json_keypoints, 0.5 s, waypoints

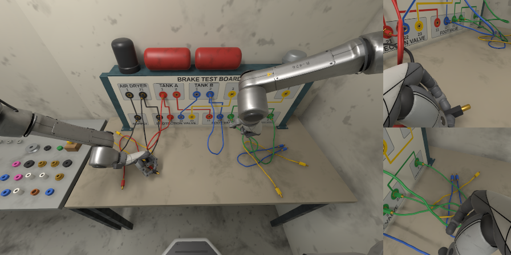R 555 -199 243, 43 35 -83, 0 -92 -39, 12, tips 16 31 123, 18 71 124, 7 47 80, -11 44 71. L 464 178 44, -32 -50 -81, -84 54 0, 0, tips 18 -38 123, 19 -62 124, 7 -49 68, -11 -47 60. Base. Head -1 47. Camera 136 0 704, 68 -1 -73, -1 -100 0
{"right": {"points": [502.6, -241.9, 342.4, 554.7, -184.9, 249.2, 554.7, -213.9, 236.8], "thumb": [16.4, 31.0, 122.7], "index": [17.8, 70.6, 123.8], "middle": [7.1, 47.0, 80.1], "ring": [-10.8, 43.5, 71.3]}, "left": {"points": [501.8, 237.2, 141.3, 455.2, 183.2, 44.2, 472.5, 172.3, 44.1], "thumb": [17.6, -38.5, 123.0], "index": [18.8, -61.5, 123.9], "middle": [7.2, -48.8, 67.7], "ring": [-10.8, -46.7, 60.2]}, "base": [0.0, 0.0, 0.000], "head": [-0.011, 0.821]}

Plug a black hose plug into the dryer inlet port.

{"right": {"points": [501.8, -242.3, 342.1, 554.3, -185.4, 249.1, 554.3, -214.6, 236.6], "thumb": [16.8, 30.9, 122.7], "index": [18.3, 70.7, 123.9], "middle": [7.0, 47.1, 80.3], "ring": [-10.9, 43.3, 70.6]}, "left": {"points": [502.9, 242.5, 193.6, 457.0, 187.9, 96.6, 473.9, 177.3, 96.7], "thumb": [20.6, -62.4, 112.0], "index": [23.8, -40.5, 110.9], "middle": [7.2, -49.0, 67.8], "ring": [-10.7, -46.5, 60.7]}, "base": [-0.1, -0.1, 0.000]}
